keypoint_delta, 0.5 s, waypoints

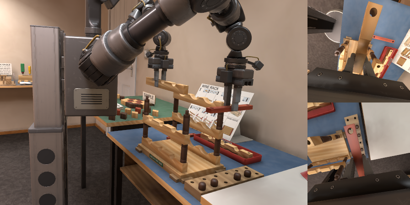R 254 151 788, 0 100 0, 49 0 -87, 23. L 34 135 1173, 0 100 0, 87 0 50, 24. Base. Camera 439, 1 19 98, 100 -5 0

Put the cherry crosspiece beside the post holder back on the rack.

R503464496510500480487499520 L498508363480500486521500510
